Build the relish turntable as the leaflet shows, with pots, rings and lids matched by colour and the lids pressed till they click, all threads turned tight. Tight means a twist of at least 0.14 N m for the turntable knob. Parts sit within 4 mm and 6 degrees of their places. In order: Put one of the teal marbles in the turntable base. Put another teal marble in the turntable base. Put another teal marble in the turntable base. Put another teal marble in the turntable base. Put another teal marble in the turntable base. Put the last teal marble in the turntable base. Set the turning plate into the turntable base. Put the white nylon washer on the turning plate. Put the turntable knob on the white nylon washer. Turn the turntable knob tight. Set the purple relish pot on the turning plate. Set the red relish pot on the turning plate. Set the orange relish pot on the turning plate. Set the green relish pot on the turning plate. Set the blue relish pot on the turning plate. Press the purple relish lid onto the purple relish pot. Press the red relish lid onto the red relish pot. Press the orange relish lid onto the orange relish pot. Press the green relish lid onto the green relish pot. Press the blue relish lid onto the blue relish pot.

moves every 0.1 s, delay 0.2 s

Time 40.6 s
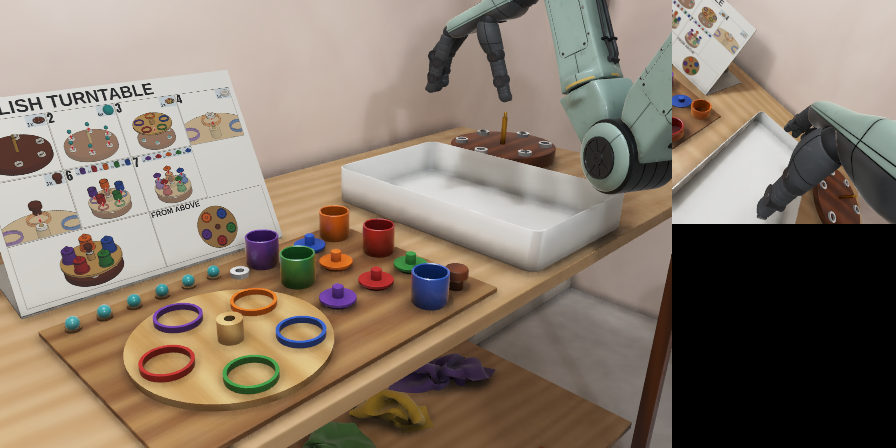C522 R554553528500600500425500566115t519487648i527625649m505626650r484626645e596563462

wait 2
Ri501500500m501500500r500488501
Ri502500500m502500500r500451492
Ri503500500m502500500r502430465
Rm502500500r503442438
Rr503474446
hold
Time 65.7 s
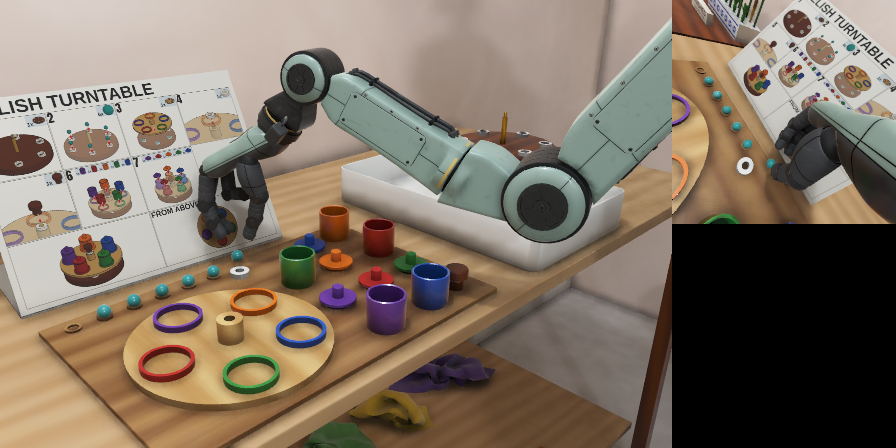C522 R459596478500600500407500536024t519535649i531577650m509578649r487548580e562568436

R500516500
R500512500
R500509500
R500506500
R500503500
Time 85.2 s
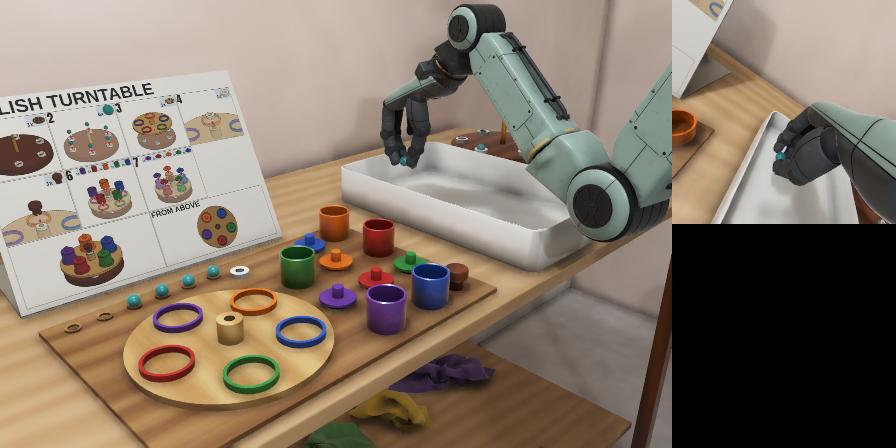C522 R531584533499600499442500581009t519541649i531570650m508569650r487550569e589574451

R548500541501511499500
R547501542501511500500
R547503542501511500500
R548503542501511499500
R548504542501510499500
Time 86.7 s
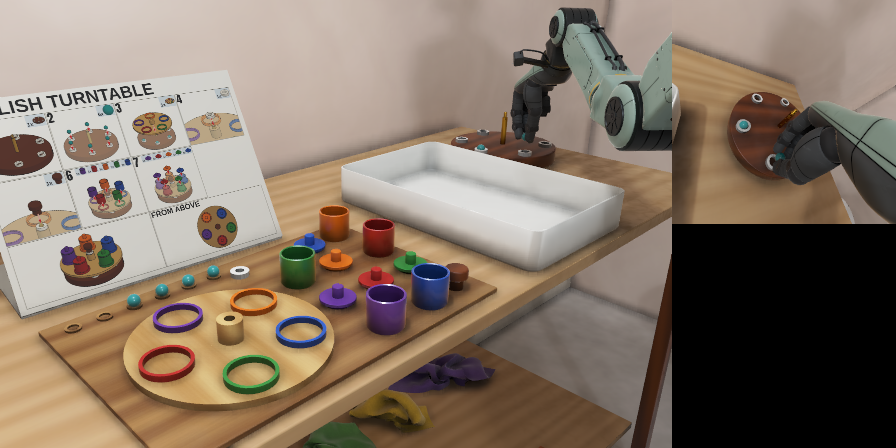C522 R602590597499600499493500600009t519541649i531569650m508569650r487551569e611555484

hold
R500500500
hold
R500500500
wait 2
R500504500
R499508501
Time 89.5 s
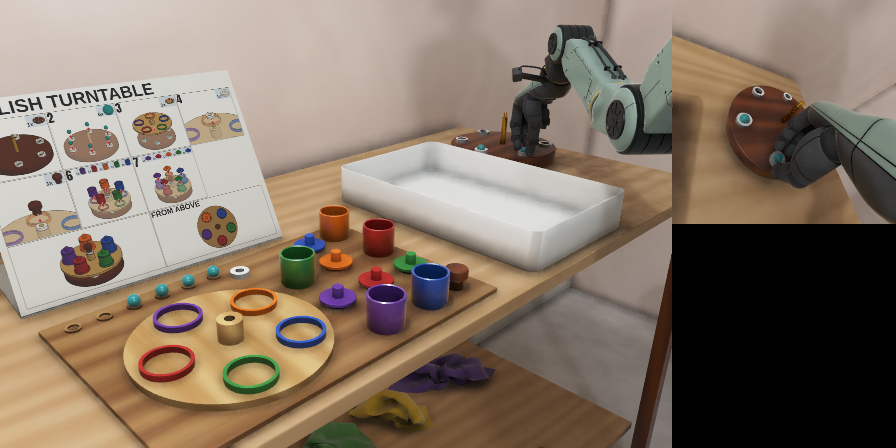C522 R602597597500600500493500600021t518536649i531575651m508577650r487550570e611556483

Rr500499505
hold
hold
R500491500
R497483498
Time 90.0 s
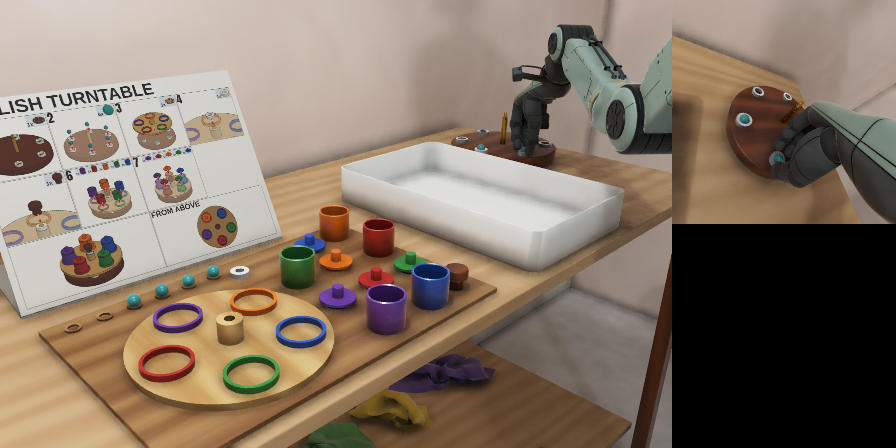C522 R602597597500600500493500600020t519536649i531576651m508576650r487548579e611556483

R485480487500497500500t500498500i500502500m500502500
R470482473500493500500
R458486463499491499500
R453491458499490499500
R450493457499489500500
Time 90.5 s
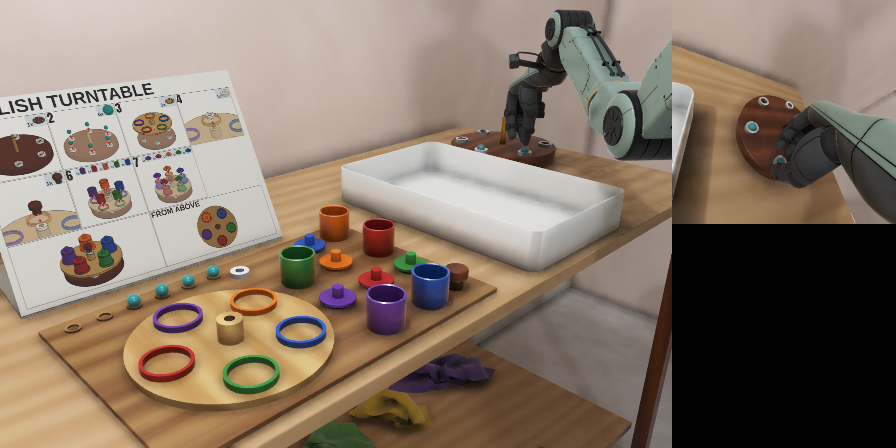C522 R593588589500600501486499599024t519535649i531577650m508577650r487548579e607561477

R450494457499489501500
R450494456499489500500
R450496456498489500500
R449497456498489500500
R449499456499489500500
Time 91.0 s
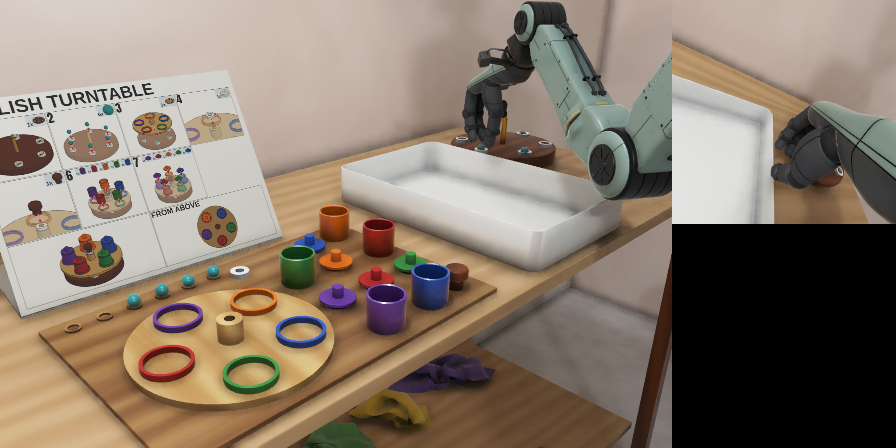C522 R566584565500600502467499594024t519534649i531578651m508578650r487548579e598570464

R450500456499489501500
R450500455499489501500
R450501456499489500500
R449502456499489500500
R449503456498488500500
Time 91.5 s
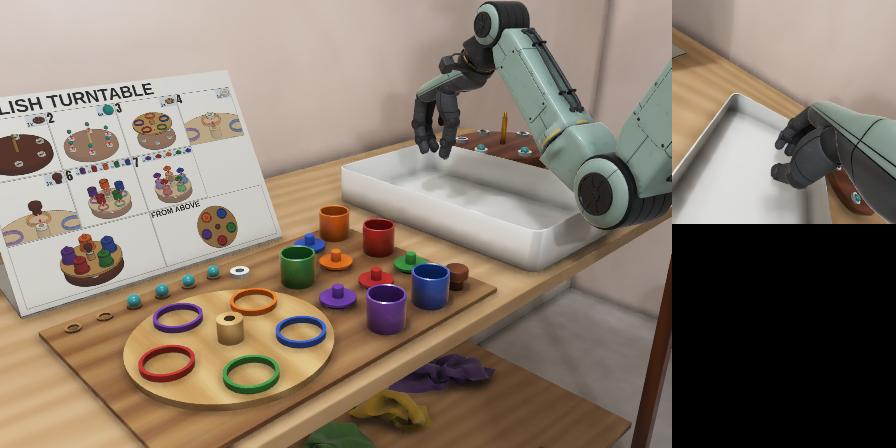C522 R542583543500600501450499587024t519534649i531578651m508578650r487548579e592573454

R450502456499489501500
R450503456499489501500
R450504456499489500500
R451505457499489500500
R450505457500489501500
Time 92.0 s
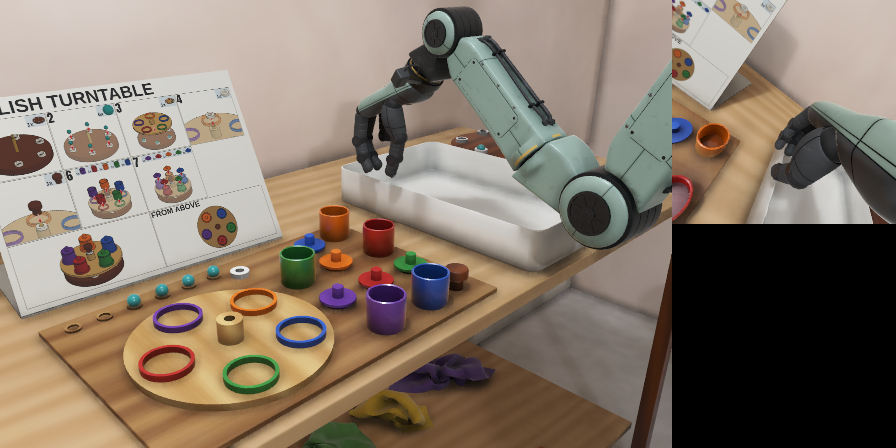C522 R511585516501600500431500573024t519534649i531578651m508578650r487548579e582575444

R450505457500489501500
R451506456499489501500
R451506457499489501500
R451507457500489501500
R450507457500490501500
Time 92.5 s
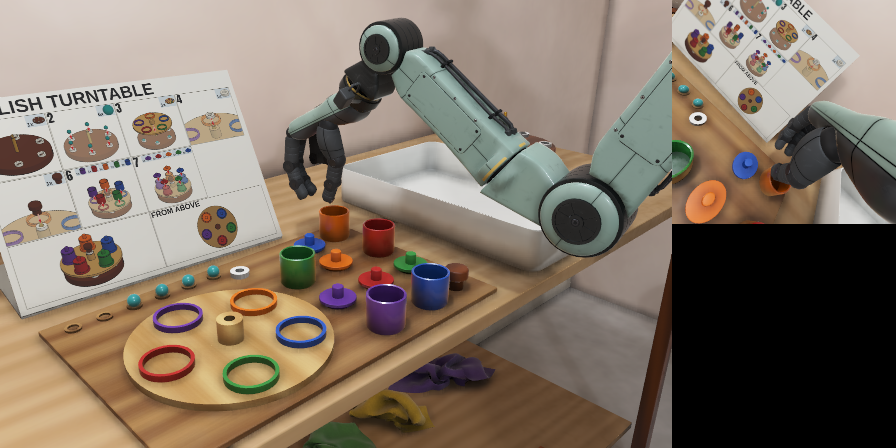C522 R484588492501600500418500557024t519534649i531578651m508578650r487548579e572573437

R450506457499490501500
R451506457499489501500
R451506457500489501500
R450506457500489501500
R451506458500489501500
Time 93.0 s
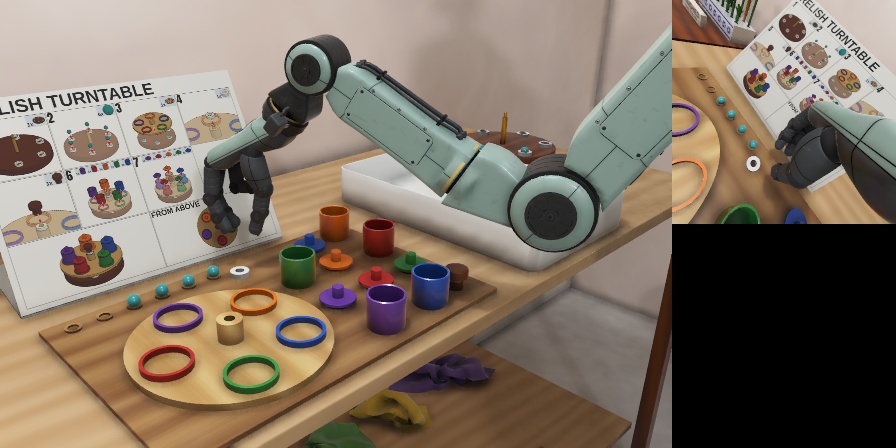C522 R460591470501600500409501541024t519534649i531578651m508578650r487548579e561569433

R454506460500490502500
R459505465500492502500
R471503475500494501500
R482501486500496501500
R492501494
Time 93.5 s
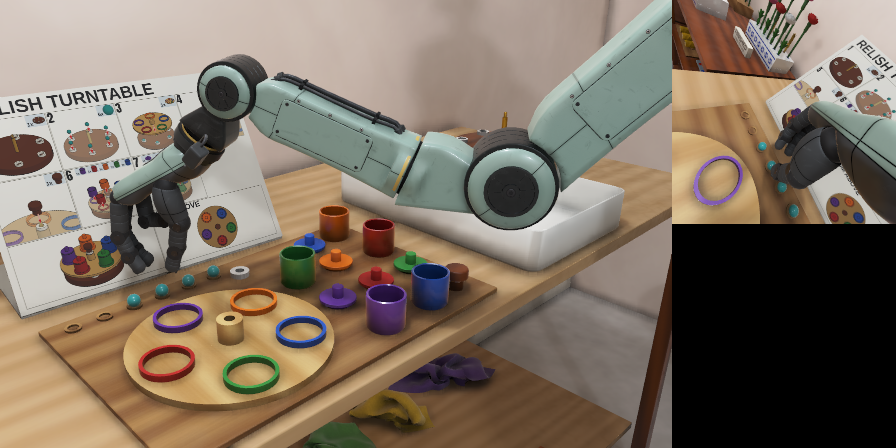C522 R432595446501600501402501522024t519534649i531578651m508578650r487548579e543557426

R497500499
R500500500499500501500
hold
hold
hold
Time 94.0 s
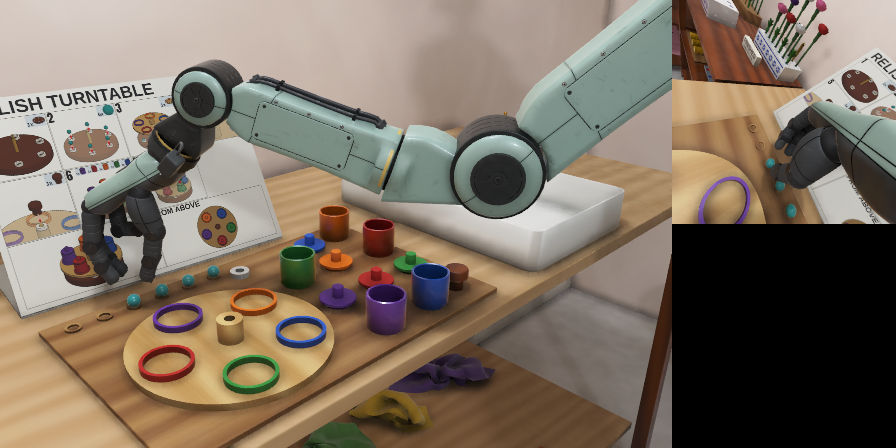C522 R429595443500600500402500519024t519534649i531578651m508578650r487548579e542556426

hold
R500504501
R500508500
R500514500
R500517500
R501516500
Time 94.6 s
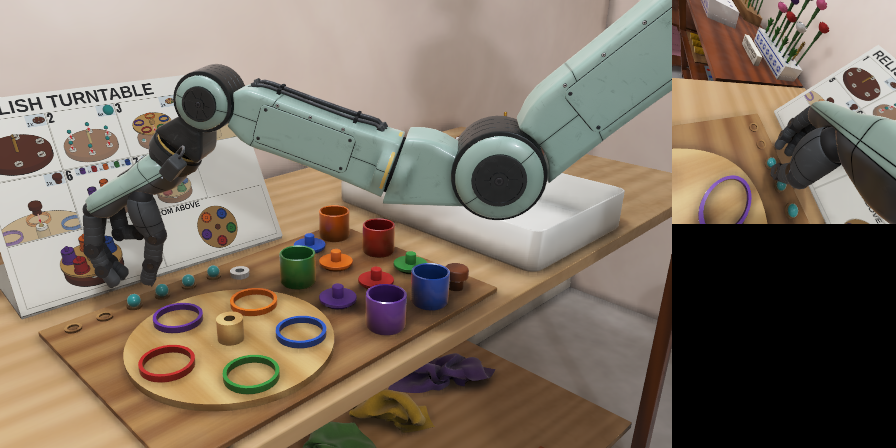C522 R429598443500600500402500519024t519534649i531578651m508578650r487548579e543556426

R500511500
R500508500
R500506500
R500504500
Rt501500499
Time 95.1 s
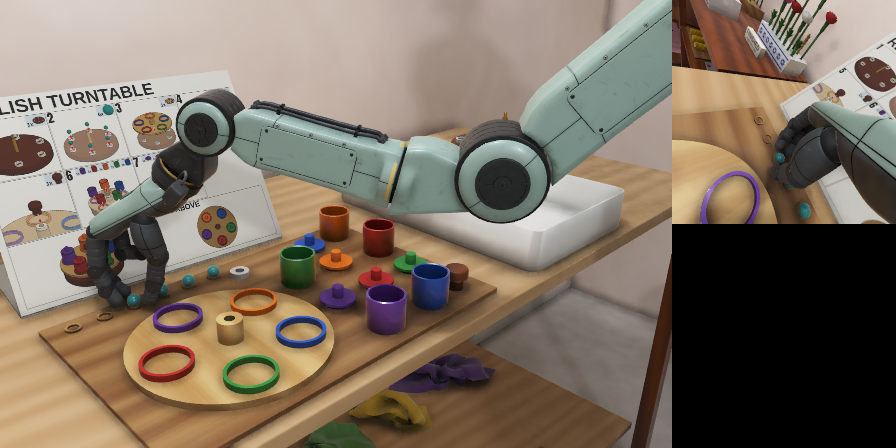C522 R429605443500600500402500519024t519534649i531578651m508578650r487548579e544557425

Rt501501499
Ri500500499
Rt500502500i500497500m500498500
R501501500t500504500i500494500m500495500
hold
Rt500504500i500493500m500495500
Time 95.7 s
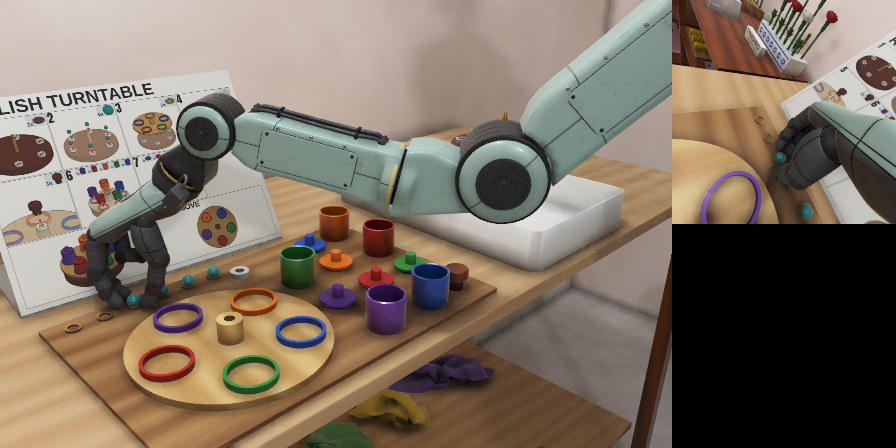C522 R429605443500600500402500519020t520536648i531575650m508576650r487548579e544557425

Rt500503501i500494500m500495500
Rt500503501i500493500m500495500
Rt500499500i499497499m500495500
Rt500503499i499496499m500499499
Rt500508498i499495498m500497498r500501498
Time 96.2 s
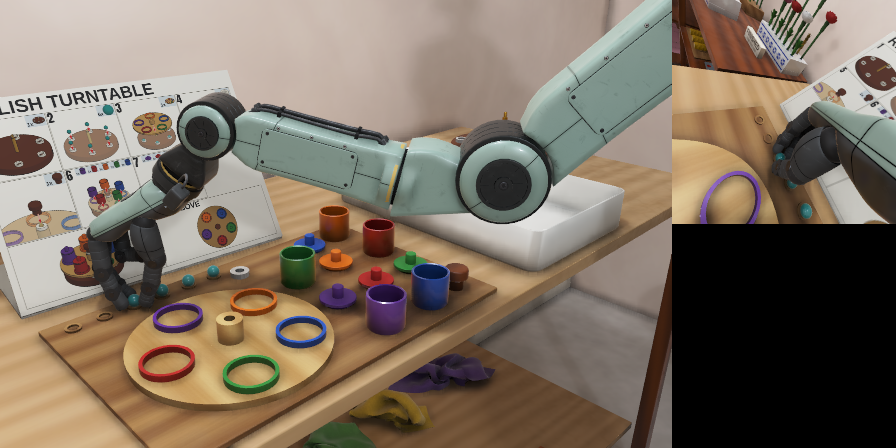C522 R429605443500600500402500519010t520540649i532568651m508569651r487548579e544557425

Rt501509498r500500496
Ri499495498
R501499500r500500497
R501495500r500500497
R500489500
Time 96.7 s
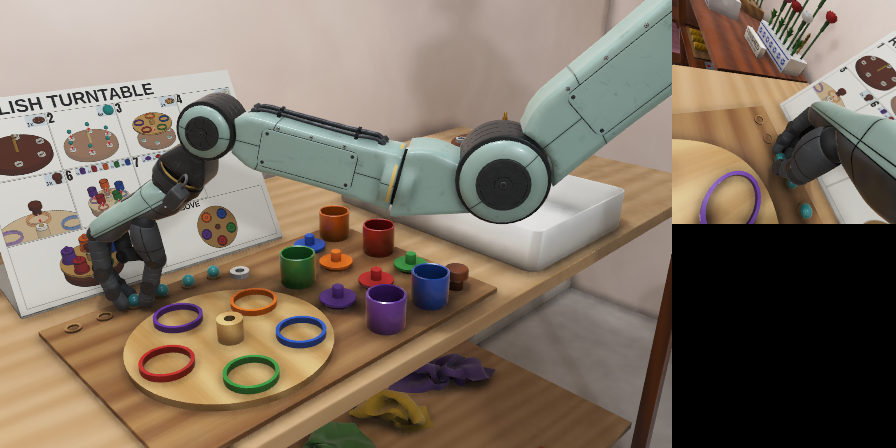C522 R429605443500600500402500519009t519541649i532568651m508570650r487548575e544557425

R500484500r500501497
R500486500
R500491500
R500496500r500501498
R500498500
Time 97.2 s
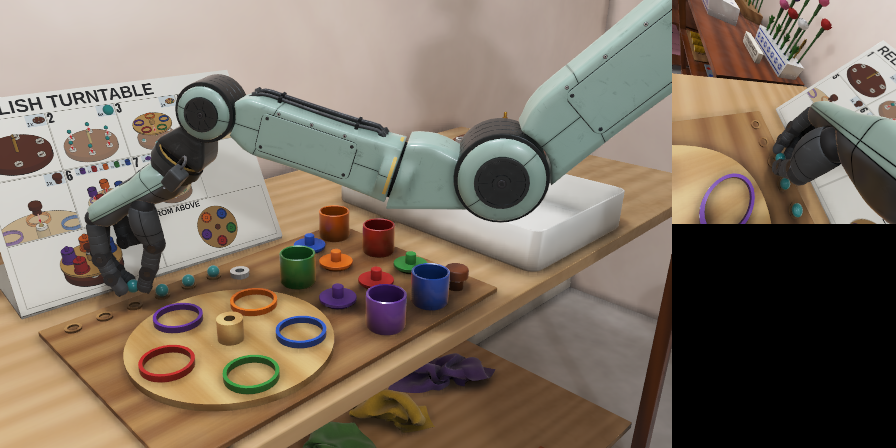C522 R429599443500600500402500519009t519541649i532568650m508569650r487549571e543556426

hold
hold
R505499505500501500500
R513497511500503500500
R524495522500505500500
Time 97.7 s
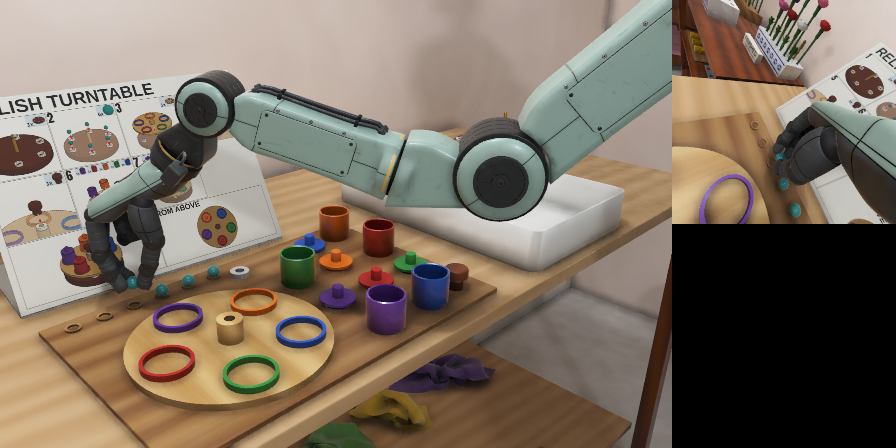C522 R430598444500600500402500520009t519541649i532568650m508569650r487550570e543557426

R535493531500507500500
R542491537500509500500
R546491540500510499500
R547491542500511499500
R547490543500511499500
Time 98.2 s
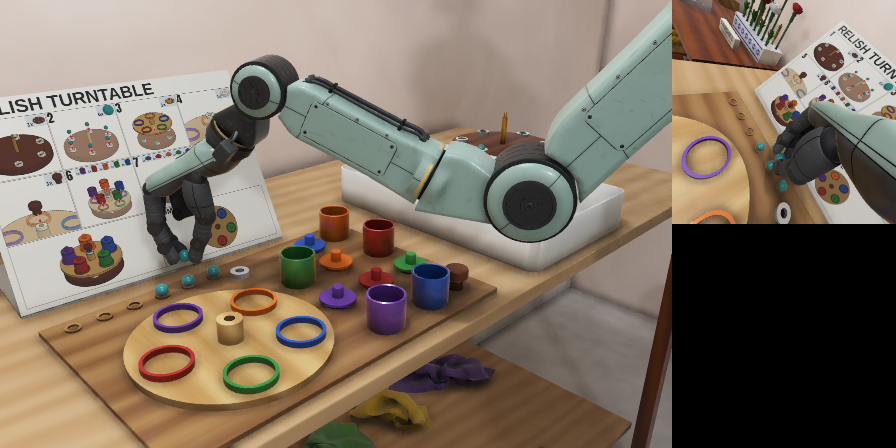C522 R449594461499600500406499534009t519541649i532568650m508569650r487550570e557566430

R547490542500510499500
R547491542500510498500
R547491542500511498500
R547490543500511499500
R547491543500511499500
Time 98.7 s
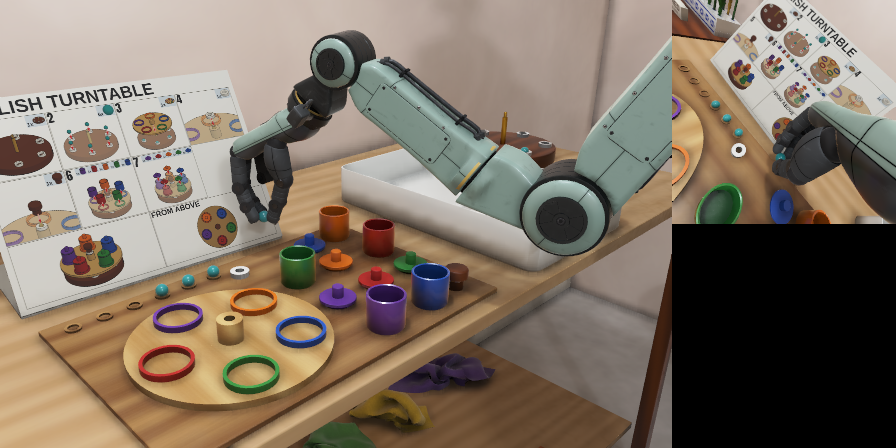C522 R475588484499600500415499552009t519541649i532568650m508569650r487550570e570572436

R547492543500511499500
R548493542500510499500
R548495542500510499500
R547497543501511499500
R547499543501511498500
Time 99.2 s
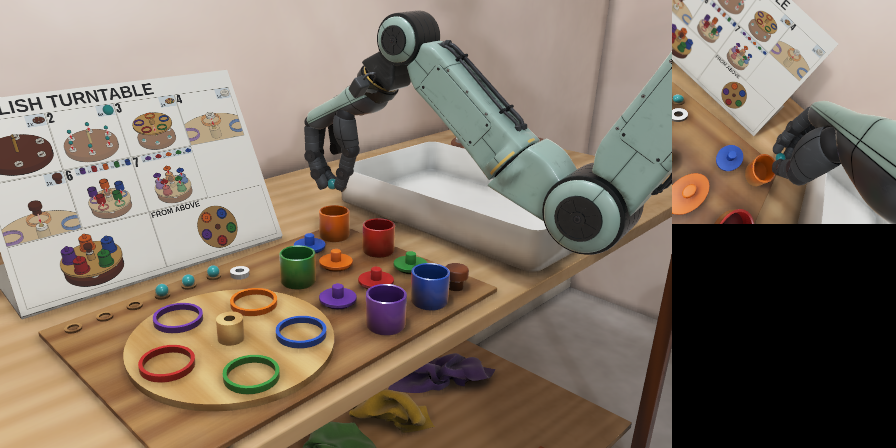C522 R501584508499600499427499568009t519541649i532568650m508569650r487550570e580574442

R547500543500511499500
R547500543500511499500
R548500542501511499500
R547499542501511499500
R547500542500510500500
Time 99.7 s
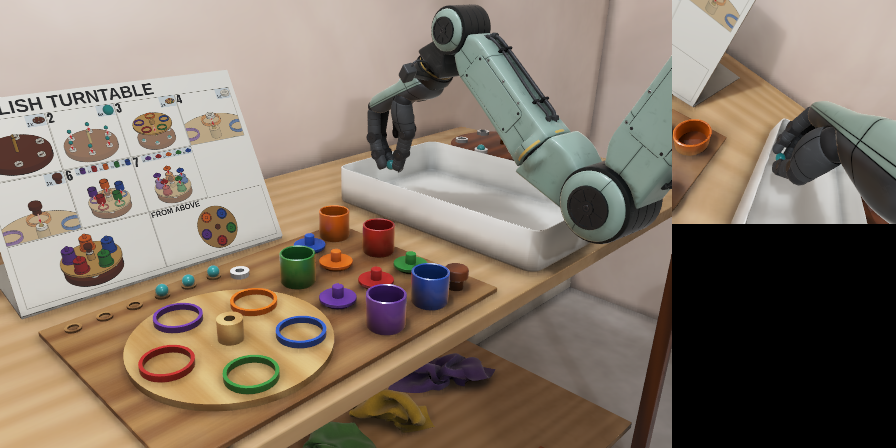C522 R527584532500600500443500582009t519541649i532568650m508569650r487550570e588574450

R547500542500510500500
R547501542501511499500
R547501542501511499500
R547502542501511499500
R547503542501511499500
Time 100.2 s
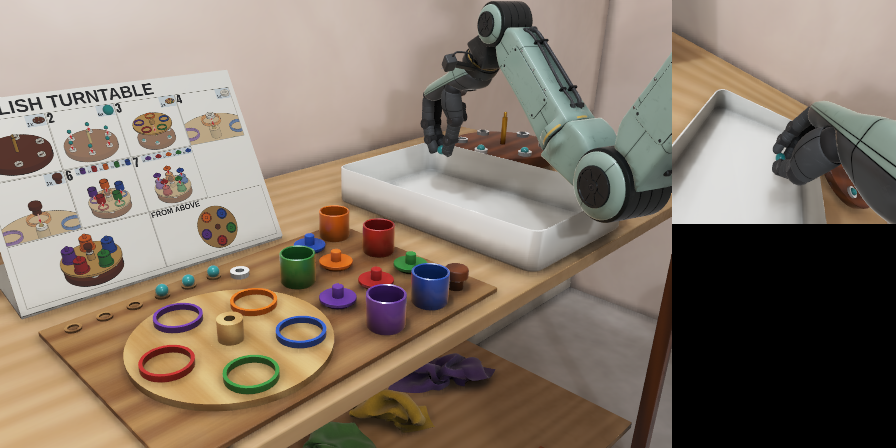C522 R553584555500600499460501592009t519541649i532568650m508569650r487550570e595571460

R547504542501511500500t503507498r500501499
R547504542501511500500
R547504542501511499500
R546504542501511499500
R546504542501510500500
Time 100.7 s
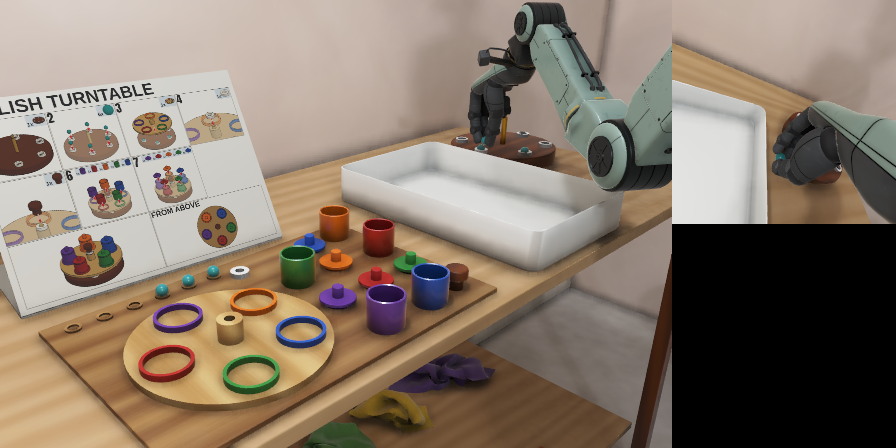C522 R580587579500600499480501598009t520541649i532568650m508569650r487551569e603564473

R547503543501510500500
R546503542502511499500
R544503540502511499500
R540503536501509499500
R535503533501508499500t500508498
